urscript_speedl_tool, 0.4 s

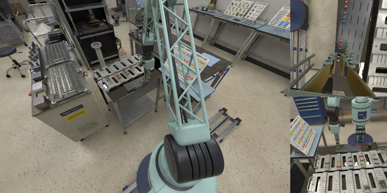R 17 745 845, 0 100 0, -56 0 83, 13. Camera 795, 0 77 64, 100 0 0

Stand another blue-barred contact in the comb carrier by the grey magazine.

speedl(in_tool([0.000, 0.000, 0.000, 0.01, 0.00, 0.00]), a=5)
rq_move(255)
